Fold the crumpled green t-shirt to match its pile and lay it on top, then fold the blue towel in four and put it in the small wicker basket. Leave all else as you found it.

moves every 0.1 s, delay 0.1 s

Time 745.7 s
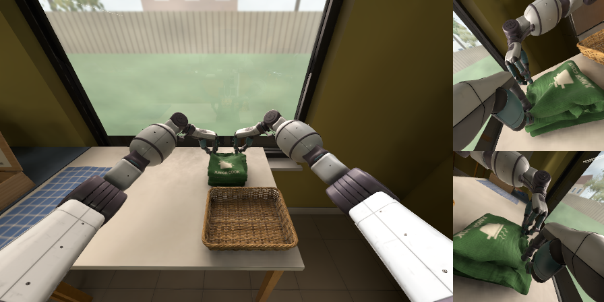C535 R518620424479598505405478522002t516543649i533567656m504565655e590580314 L482620422524597506406524477000t518459653i526439654m506440654e409585312 E500535

Rt502495502i498499500
Rt503497502m501500500
Rt503499502i499499500
Rt502501501i499499499
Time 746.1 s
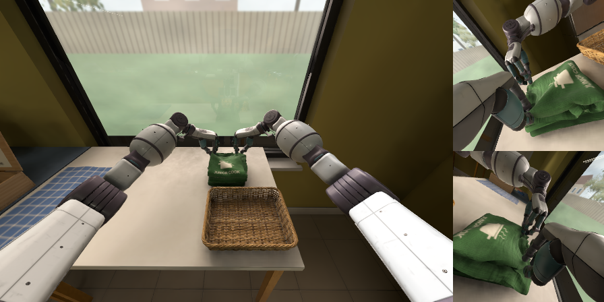C535 R518620424479598505405478522006t518539652i531566656m505565655e590580314 L482620422524597506406524477000t518459653i526439654m506440654e409585312 E500535

Rt502502501i499499499
Rt501503501
hold
Rt501504500
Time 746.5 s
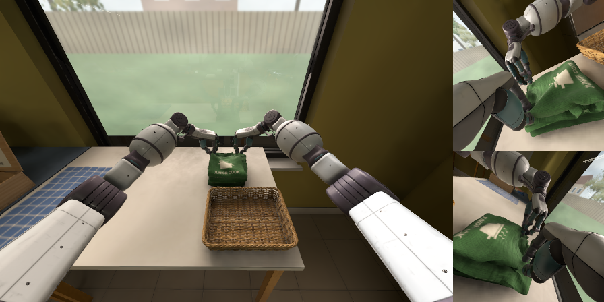C535 R518620424479598505405478522003t520542653i530565655m505565655e590580314 L482620422524597506406524477000t518459653i526439654m506440654e409585312 E500535

Rt501505500i500499500m500499500
Rt501505500
Rt501504501
Rt501504500m500500499
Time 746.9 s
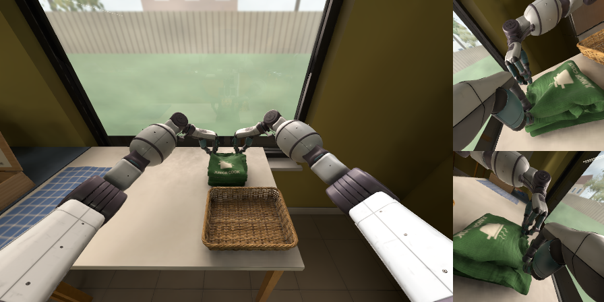C535 R518620424479598505405478522000t521547653i530564655m505564655e590580314 L482620422524597506406524477000t518459653i526439654m506440654e409585312 E500535

Rt501505500
Rt501508498i499495498m501498499
Rt502516494i499489495m501495497
Rt502518493i499487494m501494497
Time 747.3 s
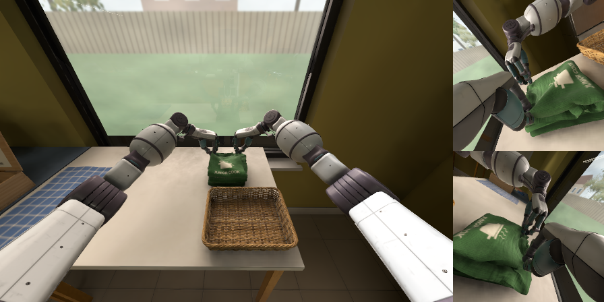C535 R518620424479598505405478522000t521552652i530564654m506562653e590580314 L482620422524597506406524477000t518459653i526439654m506440654e409585312 E500535

R500499500t502512495i499490496m500497498
R500498499500500501500t501504497i500498498m500503500
R501496497t500489500i500512501m499516502
R502496495501500501500t501481501i501525502m500521502
R501495495t500478502i501519501m500515500
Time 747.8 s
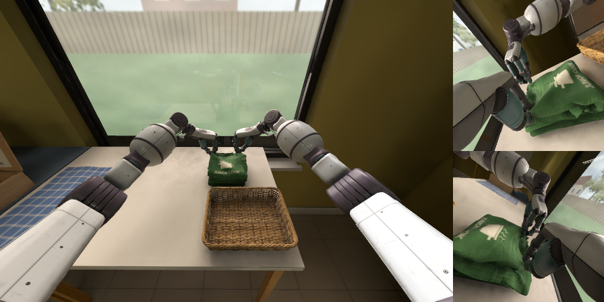C535 R518619423478597505405477522002t521548651i530569654m506570654e592581313 L482620422524597506406524477000t518459653i526439654m506440654e410585312 E500535

R501497496i500513500m500512500
R500499496500500501500t500493500
R500501496
R499501495t501500500i499500499
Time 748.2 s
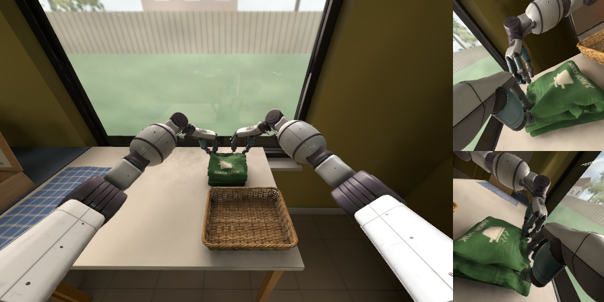C535 R519618421477597506405476522037t521529653i530587655m506586654e594582312 L482620423524597506406524477000t518459653i526439654m506440654e410585312 E500535

R499501495
R499502496
R498502496
R497503496
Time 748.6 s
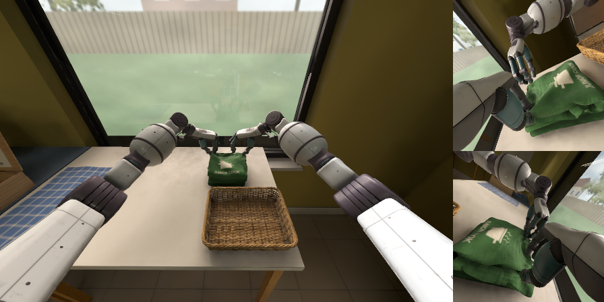C535 R518619419477597506405476522037t521529653i530586654m506587654e596584311 L482620423524597506406524477000t518459653i526439654m506440654e409585312 E500535

R498503497
hold
hold
R500505500
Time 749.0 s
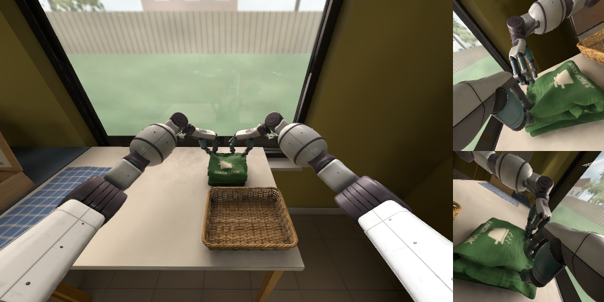C535 R517619418477597506405476522037t521529653i530586654m506587654e596584310 L482620422524597506406524477000t518459653i526439654m506440654e409585312 E500535

R499510500499500499500
R498512499
R498510499500500499500
R500507500
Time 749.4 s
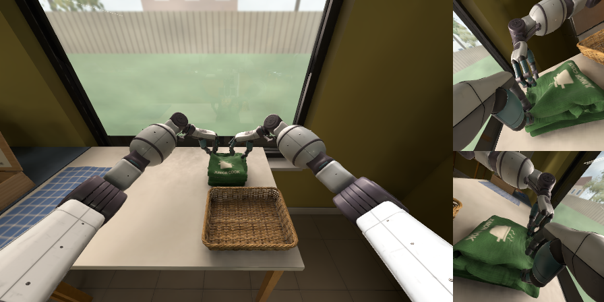C535 R517624418478597505405477522037t521529653i530586654m506587654e595586310 L482620422524597506406524477000t518459653i526439654m506440654e410585312 E500535

R500502500
R500500500
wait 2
Rt500502500m500499500
Rt500505500i500497500m500495500
hold
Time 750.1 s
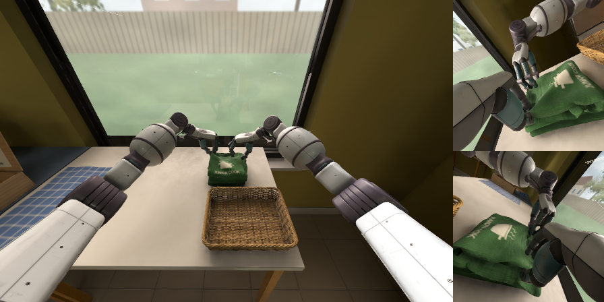C535 R517624418478597505405477522036t521530653i530586654m506587654e595586310 L482620422524597506406524477000t518459653i526439654m506440654e409585312 E500535

Rt500504500i500497500m500495500
Rt500504500i500497500m500495500
Ri500497500m500495500
Rt500503500i500496500m500495500
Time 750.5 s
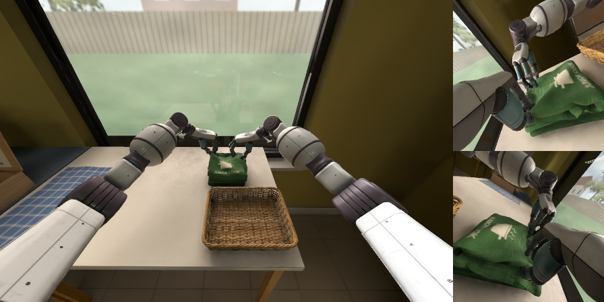C535 R517624418478597505405477522026t522535653i530583654m506580654e595586310 L482620422524597506406524477000t518459653i526439654m506440654e409585312 E500535

Rt500504500i500496500m500495500
Rm500495500
Rt500504500i500496500m500495500
Rt500504500i500496500m500495500
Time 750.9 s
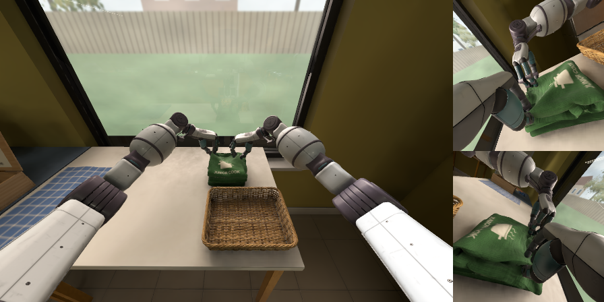C535 R517624418478597505405477522017t522539653i529578654m506574654e595586310 L482620422524597506406524477000t518459653i526439654m506440654e409585312 E500535

Rt500504500m500495500
Rt499504500i500496500m500495500
Rt499504500i500496500m500495500
Rt500505500i500496500m500495500
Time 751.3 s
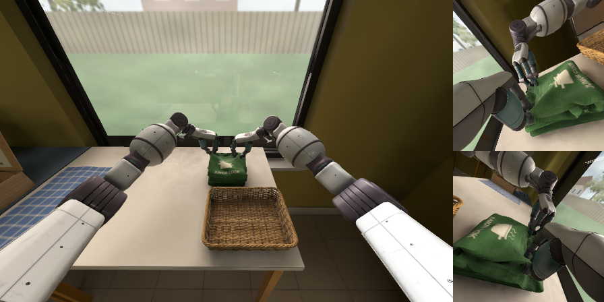C535 R517624418478597505405477522007t521544653i529574654m506568655e595586310 L482620422524597506406524477000t518459653i526439654m506440654e409585312 E500535

Rt500505500i500496500m500494500
Rt500505500i500495500
Rt500506500i500495500
Rt500507499i500494500m500497499
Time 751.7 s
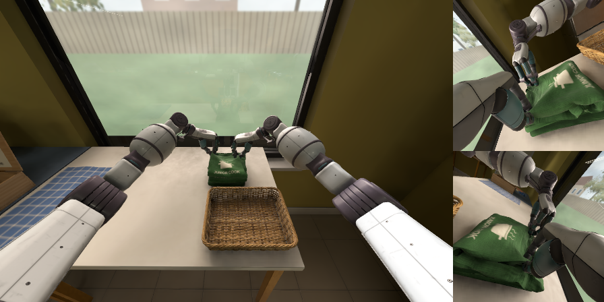C535 R517624418478597505405477522000t521547654i530570655m506563655e595586310 L482620423524597506406524477000t518459653i526439654m506440654e409585312 E500535

Rt500503499i500493499
Ri500492499
Rt501515495i500490496m501495497
Rt502525492i499485494m501492496
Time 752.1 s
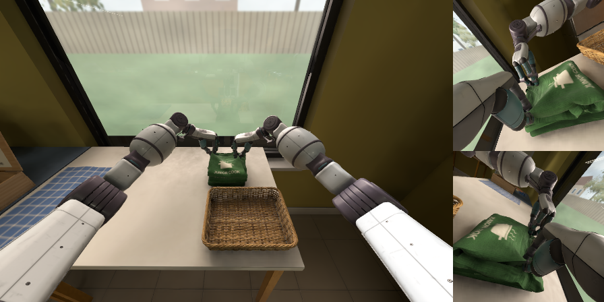C535 R517624418478597505405477522000t521546655i530567656m505562655e595586310 L482620423524597506406524477000t518459653i526439654m506440654e409585312 E500535

Rt503533488i499481491m501490495
hold
R499501500
Rt503530488
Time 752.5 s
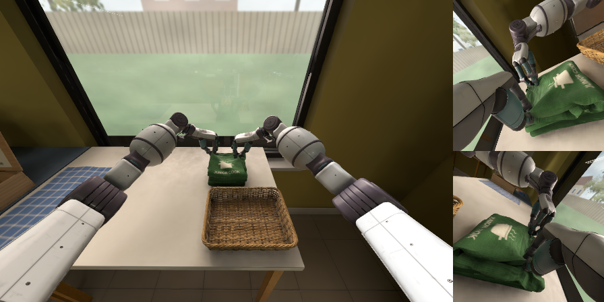C535 R517624418478597505405477522000t522549654i531568656m505561655e595586310 L482620423524597506406524477000t518459653i526439654m506440654e409585312 E500535

hold
hold
R500501500
hold
R499501500
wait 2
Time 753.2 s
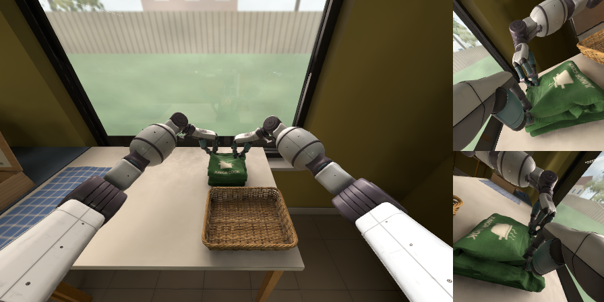C535 R516625418478597505405477522000t522549654i531568656m505561655e595586310 L482620423524597506406524477000t518459653i526439654m506440654e409585312 E500535

R499501500
hold
hold
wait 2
R500497502
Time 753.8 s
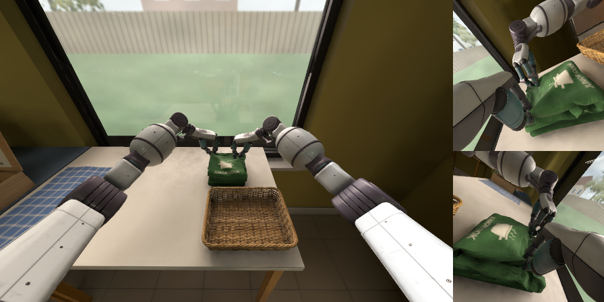C535 R516625418478597505405477522000t522549654i531568656m505561655e594587310 L482620423524597506406524477000t518459653i526439654m506440654e409585312 E500535

R501494503
R501492504
R501492503500500501500
R500492503
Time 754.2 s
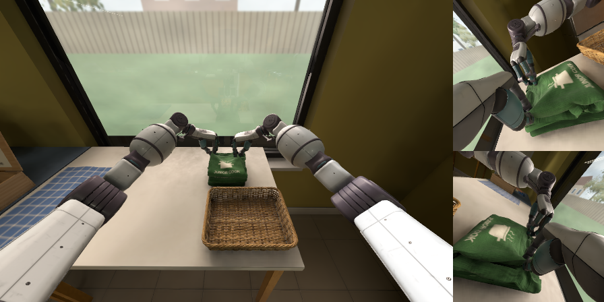C535 R516622419477597505405477522000t522549654i531568656m505561655e594585311 L482620423524597506406524477000t518459653i526439654m506440654e410585312 E500535

R501493503e501494502
R501495503e501494501
hold
hold
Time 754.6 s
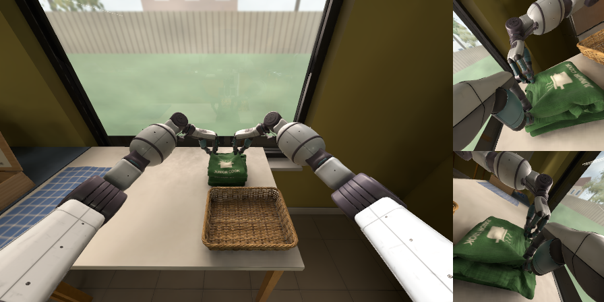C535 R517620420477597505405476522000t522549654i531568656m505561655e594583312 L482620423524597506406524477000t518459653i526439654m506440654e409585312 E500535

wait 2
R500500502 L500500502
R501500504 L500500504
R501500506 L500500507
R502501508 L500501508500499500500
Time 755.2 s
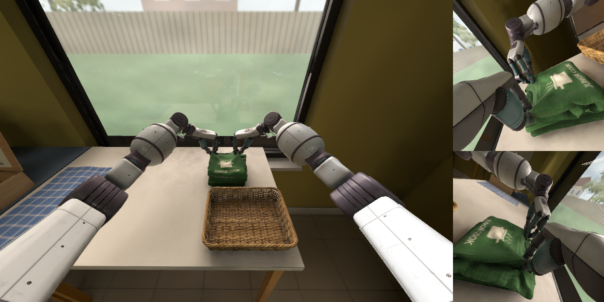C535 R517620421477597505405476522000t522549654i531568656m505561655e592582313 L482620424524597506406524477000t518459653i526439654m506440654e411584313 E500535

R503501508 L500501508
R503502507 L500501507
R502502506 L500502506
R502503506 L500504506501499501500
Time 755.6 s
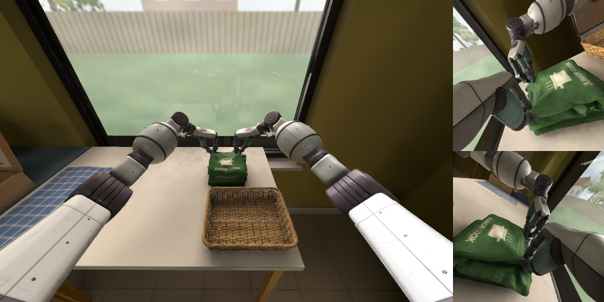C535 R518621425477597505405476522000t522549654i531568656m505561655e589581314 L482621427524597506406525476000t518459653i526439654m506440654e415583315 E500535

R502505506 L500506505
R502507505 L500506504
R502507503 L500506504500500500500
R502505502 L500505503
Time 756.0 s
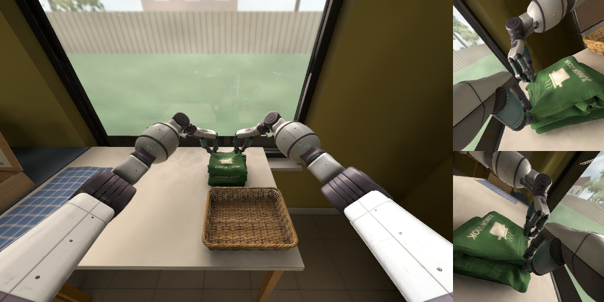C535 R519623427477597505405476522000t522549654i531568656m505561655e587581315 L482623429523597507406524476000t518459653i526439654m506440654e417582316 E500535

R501503501 L500503501
hold
L499501500
hold
Rt503529488i498480491m502491495 Lt506472490
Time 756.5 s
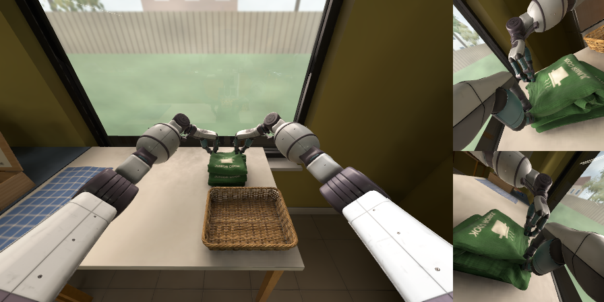C535 R519624427477597505405476522000t522549654i531568656m505561655e586581315 L482624430523597507406524476000t518459653i526439654m506440654e417582316 E500535

R501500501t502519492i499487494m501498497 L499501501t505479493i503510496m501501497
R501500501t500501497i499501498m500511500 L498501501t504494498i502493501m500488500
R502500501t499487499i500510499m500514500 Lt503504500i502482502m500480502
R502501501t499485500i499512500m500513500 L498501500t502506500i501481501m500483501
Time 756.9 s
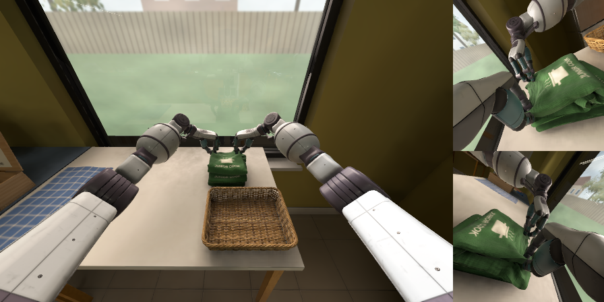C535 R519624427477597505405476522000t522549653i530571655m505567654e586581316 L481624430523597507406524475002t519458653i528437655m506434654e417582316 E500535

R502501501t500485501i500511500m500512500 L498501501t502508500i502481499m500487500
Rt500494501i500504500m500507500 Lt500505500i502487497m500496499
R502500500t500499500m500504500 L499500501t500501500i501497499m500499500
R502500500t500501500 Li500502500
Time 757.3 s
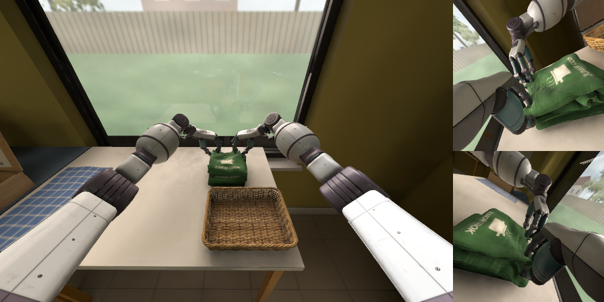C535 R520624428477597505405476522026t521535654i530581655m506581654e586580315 L480624430523597507406524476028t521465653i530416654m506419654e417582316 E500535

Ri500499500 L499499500t500495500i499501501
Lt501490498i499503499m500502499
Lt500501500i500501500m500501500
Lt500499500i500502500m500501500
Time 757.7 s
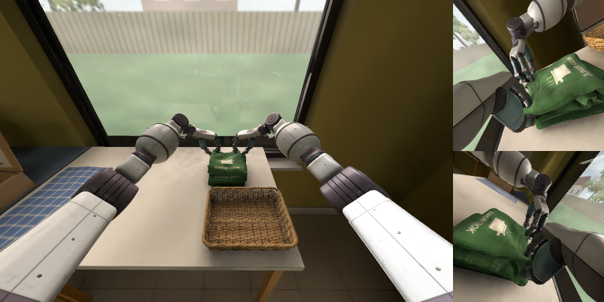C535 R520624428477597505405476522025t521535653i530580655m506581654e586580315 L480624430523597507406524476019t522459652i529419654m506420654e417582316 E500535

Lt500498500i500503500m500502500
Lt500494499i500504499
R500498502 L500498501t500497499
R500494505500500501500 L499494504i500501500m500501500
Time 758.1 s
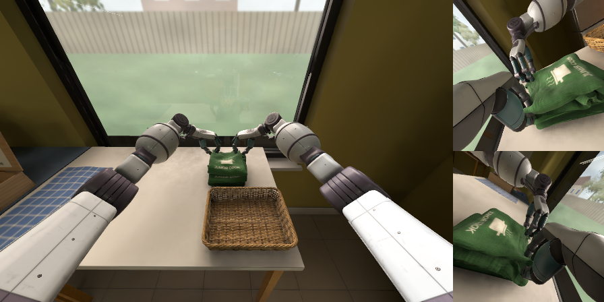C535 R520624428477597505405476522025t521535653i530580655m506581654e586580316 L480624430523597507406524476014t522457652i530423653m506422654e417582316 E500535

R501488506 L499488505500500499500t500502501i500499501
R502484505500501501500 L499483505500500498500t500503501
R504479500501501502500 L499480502500501498500
R507474493501502502500e523498493 L500479496501502497500t500505500i500499500m500498500
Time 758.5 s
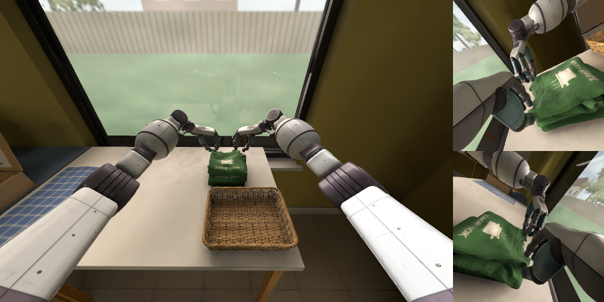C535 R521617429475597506406474523025t521535653i530580655m506581654e586577316 L480617432525596506407526476017t522459653i530422654m506422654e419578318 E500535

R512471484501504502500 L500478488501503496500i500498500m500497500e483501495
R515468474501504503500 L501478482501503496500t500504500
R518469466500504503500 L501480478501503496500
R519473464500504503500 L502487477500504496500
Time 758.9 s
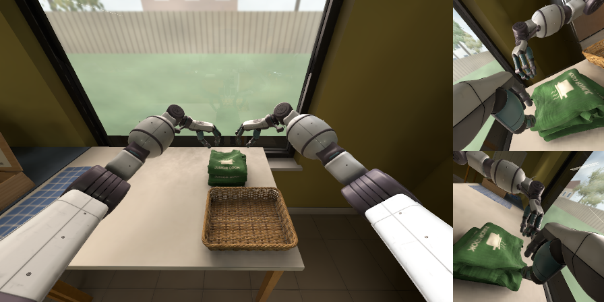C535 R527604420473596509408471528025t521535653i530580655m506581654e604580308 L480608425531595507407531481024t522464653i530420654m506420654e410581314 E500535

R519477464500505503500 L502491480500504496500
R519480464500507502500 L503497482500504496500
R519483463500508502500e544501467 L502498483500503497500
R519483461500508502500 L502499483500503497500
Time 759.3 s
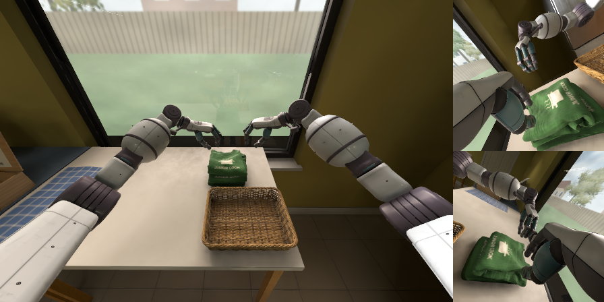C535 R535595404472595513413469537025t521535653i530580655m506581654e624582295 L481606417536593506408536486024t522464653i530420654m506419654e404586310 E500535

R519484459500507502500 L503498483500504497500
R519485457499507502500 L503500482500504497500
R520488455499508502500 L503499483500504497500
R521490453500508501500e540489455 L503500484499504498500
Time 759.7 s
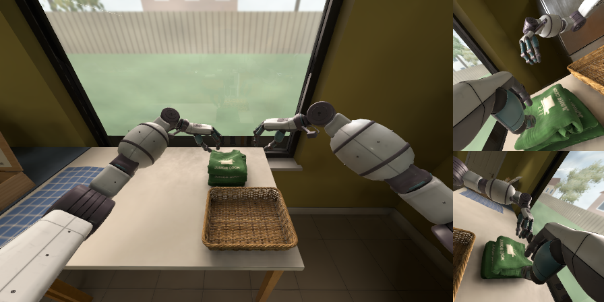C535 R543588386472594517419467548025t521535653i530580655m506581654e641580278 L483605409540592505409540491024t522464653i530420654m506419654e401590306 E500535

R518493457500507501500e535486458 L504500486499503498500
R514495466500505501500 L503499488500502498500
R509498479499503501500 L501501493500502499500
R504500492 L500501498
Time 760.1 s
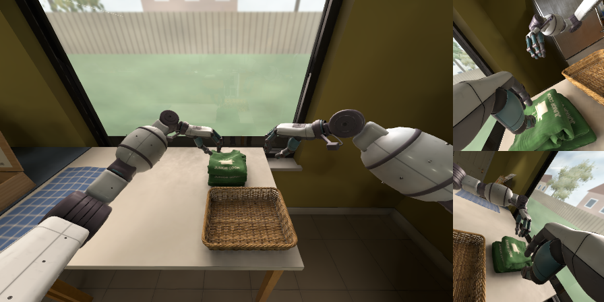C535 R549586372473594521423466554025t521535653i530580655m506581654e652576265 L484605404542591503409542494024t522464653i530420654m506419654e400593305 E500535

hold
hold
hold
hold
